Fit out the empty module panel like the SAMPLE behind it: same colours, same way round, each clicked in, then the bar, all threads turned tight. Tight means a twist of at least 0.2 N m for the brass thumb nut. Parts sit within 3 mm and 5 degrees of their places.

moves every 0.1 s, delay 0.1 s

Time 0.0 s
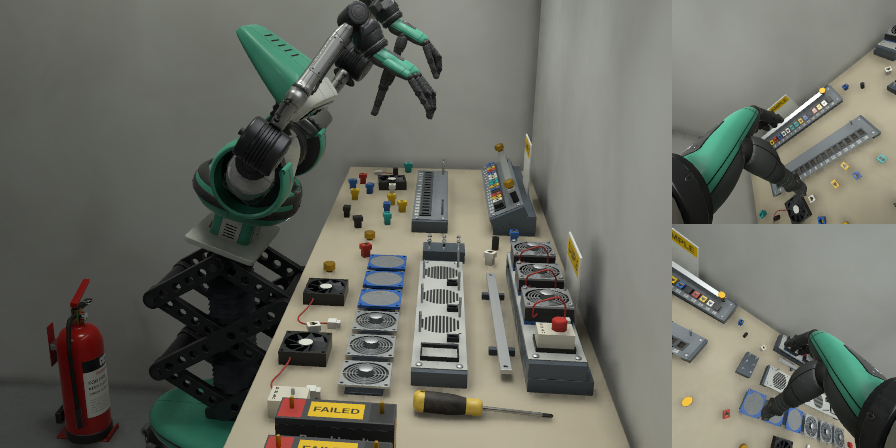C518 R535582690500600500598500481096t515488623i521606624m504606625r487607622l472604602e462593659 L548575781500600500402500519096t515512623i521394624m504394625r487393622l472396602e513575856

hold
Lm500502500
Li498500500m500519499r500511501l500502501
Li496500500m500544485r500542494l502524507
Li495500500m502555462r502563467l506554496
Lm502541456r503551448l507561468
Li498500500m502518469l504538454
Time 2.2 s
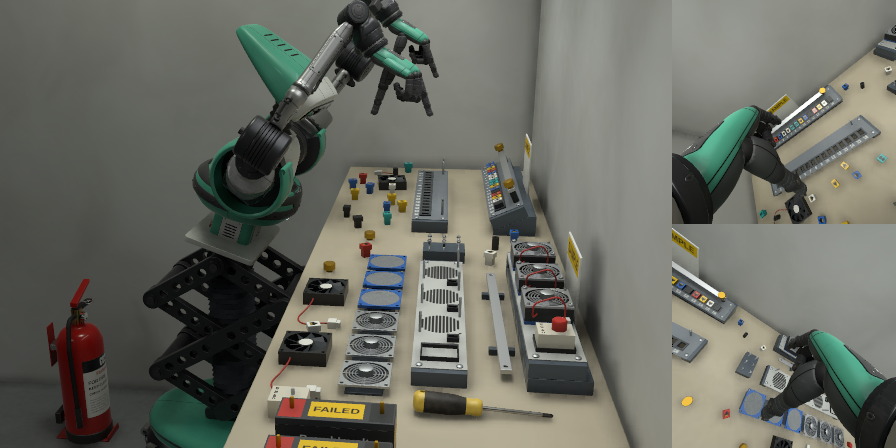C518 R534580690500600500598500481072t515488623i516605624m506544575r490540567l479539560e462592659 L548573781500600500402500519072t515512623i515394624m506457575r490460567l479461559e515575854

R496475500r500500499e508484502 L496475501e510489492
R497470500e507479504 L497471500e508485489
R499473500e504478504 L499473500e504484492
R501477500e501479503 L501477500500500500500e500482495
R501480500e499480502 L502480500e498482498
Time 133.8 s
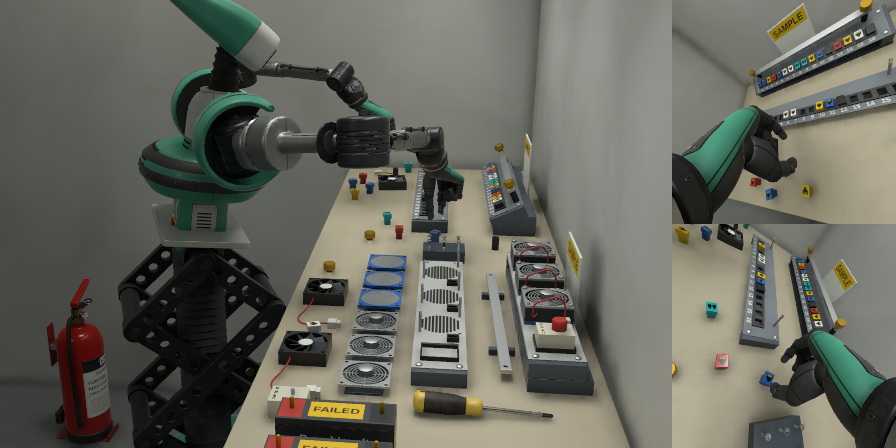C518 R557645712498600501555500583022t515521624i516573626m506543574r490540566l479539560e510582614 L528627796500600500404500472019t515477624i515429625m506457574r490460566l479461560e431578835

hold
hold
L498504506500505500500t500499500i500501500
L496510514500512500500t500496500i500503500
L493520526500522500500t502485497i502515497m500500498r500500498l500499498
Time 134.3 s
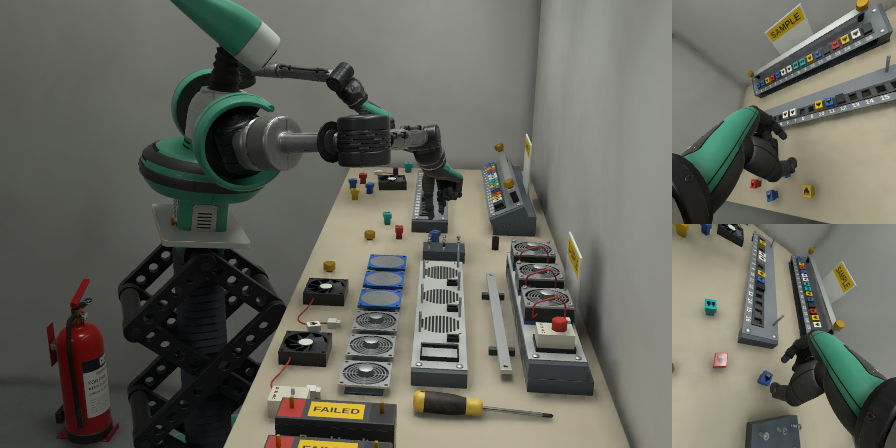C518 R557645711500600500555500584022t515521624i515573626m506543574r490540566l479539560e511581614 L528629798499600500402499479018t515476624i515429625m506457574r490460566l479461560e428580835

L491526535500530500500t500499500i500502500m500499500r500500501l500499500
L490530540500533500500t501488497i501512497m500500499r500500499l500500499
L490529539500533499500t499507502i499493502m500500502r500500501l500500501
L492522530500526499500
L495514520500518499500
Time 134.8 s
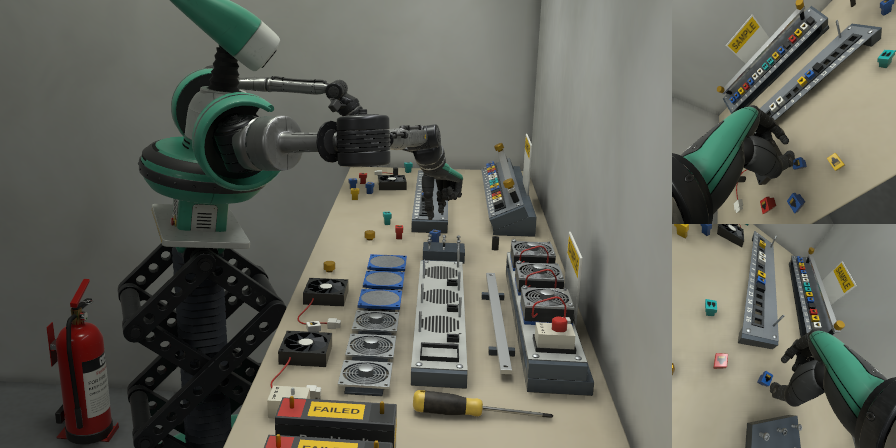C518 R557645712500600500555500584022t515521624i515573626m506543574r490540566l479539560e511581614 L523642816500600499405500532011t515472624i516434625m506457574r490460566l478461559e418588836

L498507509
L499502503501503500500
hold
hold
R500504500e501508499 L500504500e500509501
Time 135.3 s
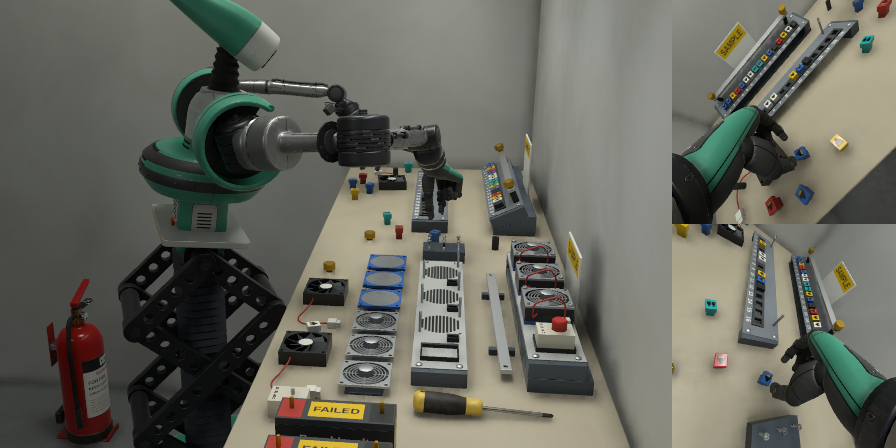C518 R557645712500600500555500584022t515521624i515573626m506543574r490540566l479539560e511581614 L523644819500600500408500539016t515475625i515431626m506457575r490460566l478461560e418589836

R500509499 L500510500500501500500
R500517498 L501517500
R500517499500499500500 L502516500500501500500
R499521498 L499520500
R499517499 L499518500
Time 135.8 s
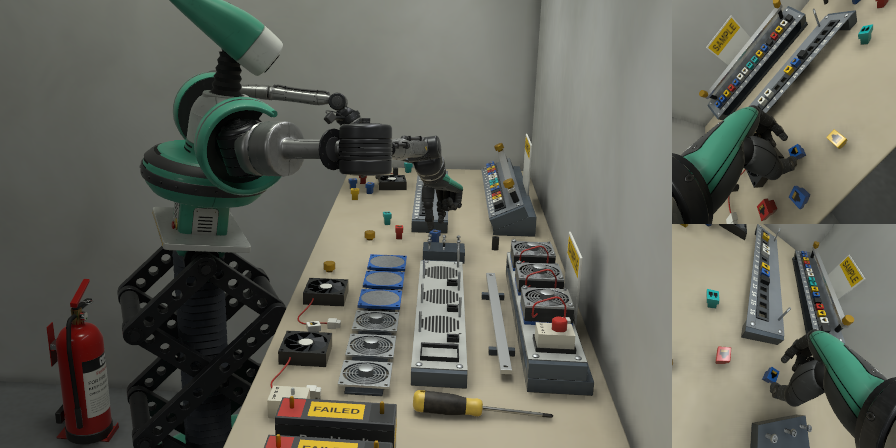C518 R557653711500600500554500584022t515521624i515573626m506543574r490540566l479539560e512586614 L523652819499600500409500541016t515475625i515431626m506457575r490460566l478461560e419592837

R500513500 L500513500
R500508500 L500508500
R500504500 L500503500
L500501500
hold
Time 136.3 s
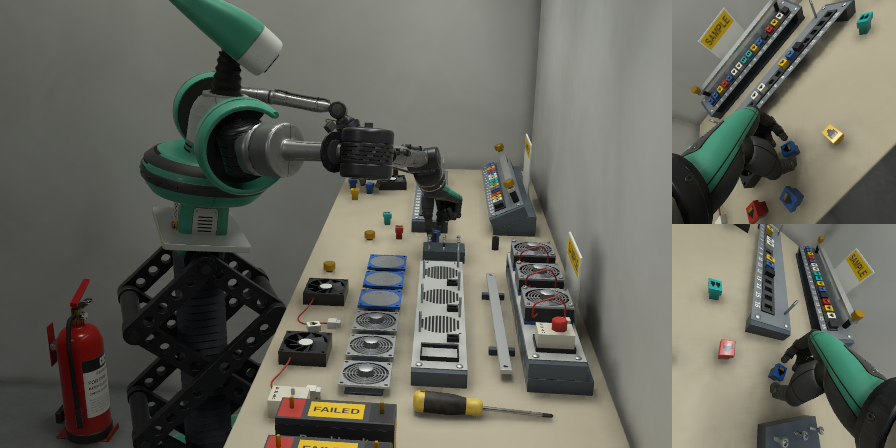C518 R556657711500600500554500584022t515521624i515573626m506543574r490540566l479539560e512587614 L523656819500600500409500540016t515475625i515431626m506457575r490460566l478461560e420592837

hold
Rt500505500i500494500 Lt500493500i500506500
hold
Ri500493500 Lt500493500i500506500
Rt499504500i500493500 Lt500494500i500507500
Rt499504500i500493500 Lt500497500i500505500
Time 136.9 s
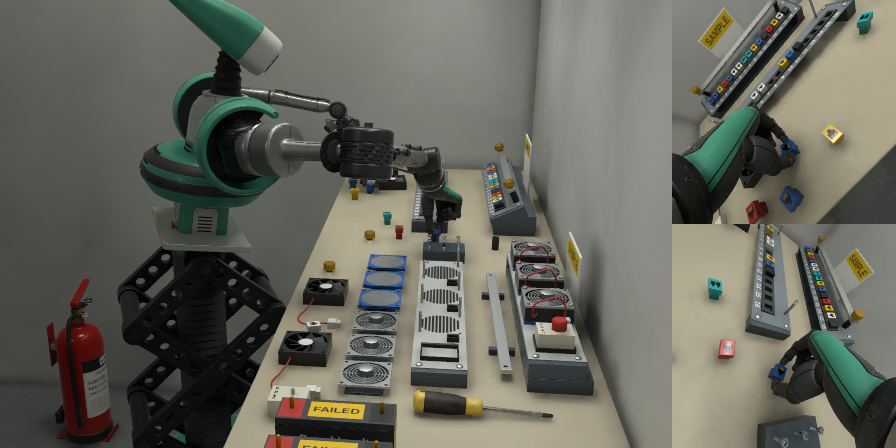C518 R556657711500600500554500584013t515526624i515565626m506543574r490540566l479539560e512587614 L523656819500600500409500540006t515468625i515437626m506457575r490460566l478461560e420592837

Rt500504500i501493499 Lt501492497i501508497m500500499r500500499l501500499
Rt500501500i500497499 Lt502485494i503515494m500500497r500500497l501500497
Rt501508498i501491497m500500499r500500499l500500499 Lt502478492i503520492
Rt502516495i503484494m501500497r500500497l500500497 Lt502479493i503519493m500500497r500500497
Rt502521493i503480492l501500497 Lm500500497r500500497l500500498
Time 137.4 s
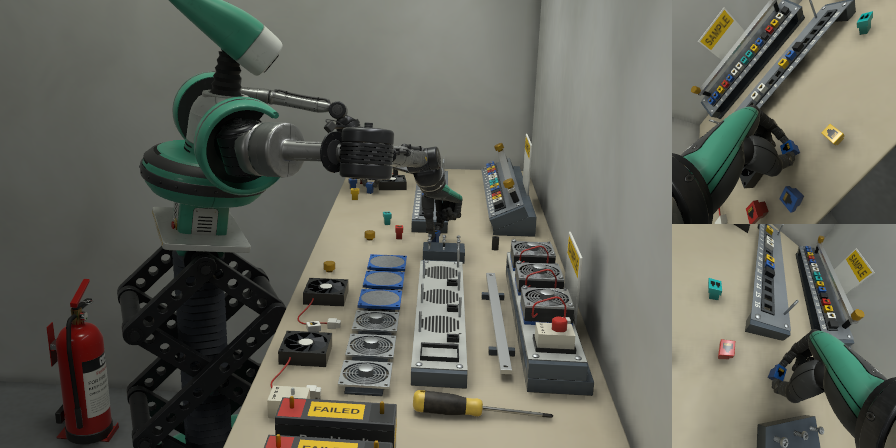C518 R557657711500600500554500584010t515528624i515561625m506543574r490540566l479539559e512587614 L523656819500600500409500540004t515467624i515439625m506457572r490460563l479460557e420592837

R500497500m500500497r500500497 L500497500m500500497l500500498
R500494500m500500497r500500497l501501497 L500493500m500500497r500500497l500499498
R500488499500502500500m500500497 L501486501500498499500m500500497r500500497l501499498
R500482497500505500500m500500497r500500497l500500498 L504479503500495500500
R501477493500511500500m500500497r500500497l500500498e494489494 L510475506500487500500m500500497r500499497l500499498
